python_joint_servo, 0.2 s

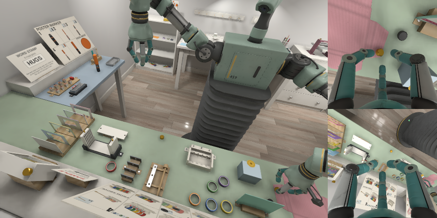R joints 7 126 7 103 -91 116 66, 322 -467 439, 0 0 -100, 0 100 0, 26, tips 0 -21 147, 18 10 146, -18 10 146. L joints 76 47 -92 101 -130 96 -16, 485 252 62, -1 0 -100, 73 -68 0, 44, tips 0 30 147, 26 -15 146, -26 -15 146. Torso joints 416. Base. Camera 893 -221 742, -71 -16 -68, -28 96 6
right.servo_j([0.118, 2.191, 0.115, 1.794, -1.584, 2.018, 1.148])
right.gripper.move(0.026)
right.move_thumb(0.000, -0.021, 0.147)
right.move_index(0.018, 0.010, 0.146)
right.move_middle(-0.018, 0.010, 0.146)
left.servo_j([1.329, 0.816, -1.608, 1.764, -2.276, 1.667, -0.280])
left.gripper.move(0.044)
left.move_thumb(0.000, 0.030, 0.147)
left.move_index(0.026, -0.015, 0.146)
left.move_middle(-0.026, -0.015, 0.146)
torso.move(0.416)
base.move(0.000, 0.000, 0.000)

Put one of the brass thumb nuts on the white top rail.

right.move_thumb(0.000, -0.021, 0.146)
right.move_index(0.018, 0.011, 0.146)
right.move_middle(-0.018, 0.011, 0.146)
left.servo_j([1.313, 0.814, -1.612, 1.765, -2.292, 1.647, -0.282])
left.move_index(0.025, -0.014, 0.147)
left.move_middle(-0.026, -0.015, 0.147)
